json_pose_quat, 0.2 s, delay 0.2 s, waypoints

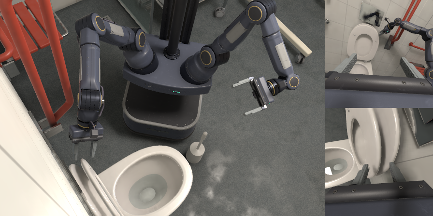R 683 -247 861, 61 -2 -79, 45 -81 37, 53. L 356 304 907, 53 -84 -7, -80 -53 28, 110. Camera 1045 0 2041, -46 0 -89, -16 98 9
{"right": {"position": [0.683, -0.247, 0.861], "rotation": [0.108, 0.903, 0.285, 0.304], "gripper": 0.053}, "left": {"position": [0.356, 0.304, 0.907], "rotation": [0.410, 0.683, -0.261, 0.545], "gripper": 0.110}}

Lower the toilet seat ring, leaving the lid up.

{"right": {"position": [0.690, -0.244, 0.853], "rotation": [0.107, 0.903, 0.284, 0.306]}, "left": {"position": [0.357, 0.305, 0.906]}}
